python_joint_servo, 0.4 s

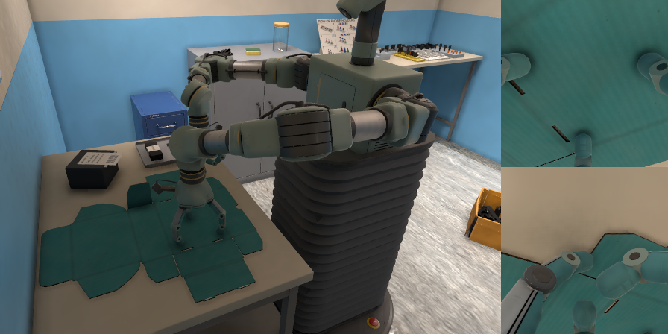R joints 85 47 -90 117 -121 97 130, 436 -182 27, 0 14 -99, -1 99 14, 9, tips 0 0 147, 16 9 108, -16 9 109. L joints 101 16 -116 84 -100 81 -49, 540 70 17, 0 0 -100, 1 -100 0, 100, tips 0 57 147, 50 -29 146, -51 -31 146. Torso joints 272. Base. Camera 726 756 602, -38 -78 -50, -91 42 3
right.servo_j([1.491, 0.822, -1.578, 2.040, -2.114, 1.686, 2.268])
right.gripper.move(0.009)
right.move_thumb(0.000, 0.000, 0.147)
right.move_index(0.016, 0.009, 0.108)
right.move_middle(-0.016, 0.009, 0.109)
left.servo_j([1.758, 0.277, -2.027, 1.472, -1.744, 1.414, -0.852])
left.gripper.move(0.100)
left.move_thumb(0.000, 0.057, 0.147)
left.move_index(0.050, -0.029, 0.146)
left.move_middle(-0.051, -0.031, 0.146)
torso.move(0.272)
base.move(0.000, 0.000, 0.000)

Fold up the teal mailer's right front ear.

right.servo_j([1.492, 0.820, -1.579, 2.028, -2.110, 1.687, 2.257])
right.move_index(0.016, 0.010, 0.109)
right.move_middle(-0.016, 0.010, 0.109)
left.servo_j([1.741, 0.278, -2.031, 1.474, -1.751, 1.398, -0.841])
left.gripper.move(0.101)
left.move_thumb(0.000, 0.058, 0.147)
left.move_middle(-0.050, -0.029, 0.147)
